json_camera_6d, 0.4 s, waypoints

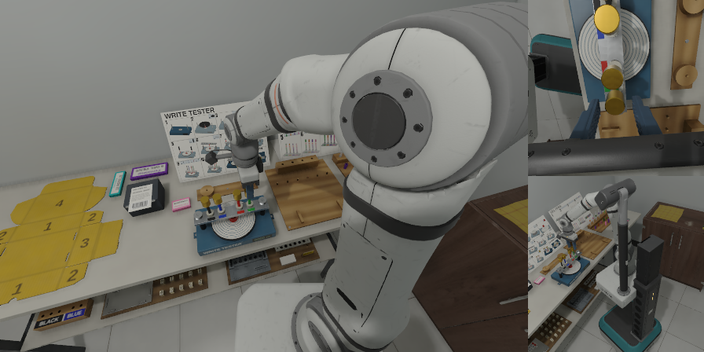R -49 40 632, 0 68 73, -27 -71 65, 42. Base. Camera 1544, 0 -68 -74
{"arm": {"position": [-0.049, 0.040, 0.632], "rotation": [-0.963, 0.199, -0.181, -0.269, -0.706, 0.655], "gripper": 0.042}, "base": [0.000, 0.000, 0.000]}

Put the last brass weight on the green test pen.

{"arm": {"position": [-0.067, 0.011, 0.578], "rotation": [-0.963, 0.199, -0.181, -0.269, -0.710, 0.650], "gripper": 0.070}, "base": [0.000, 0.000, 0.000]}
